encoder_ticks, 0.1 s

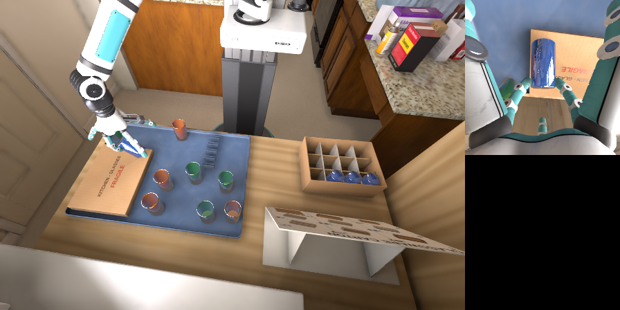R joints 39 58 75 0 46 8, 561 -408 922, 0 -1 -100, 69 -73 1, 158, tips 0 -118 127, 111 -36 129, 18 27 153, -69 95 129, -28 -9 153. Torso joints 806. Base. Camera 986 47 1552, -56 -6 -83, -14 99 2
2493,2713,2900,2044,2572,2137,158,0,-118,127,111,-36,129,18,27,153,-69,95,129,-28,-9,153,806,0,0,2048

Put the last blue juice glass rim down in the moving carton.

2471,2676,2968,2032,2533,2167,147,0,-118,127,111,-36,130,13,22,151,-69,95,129,-22,-6,151,806,0,0,2048
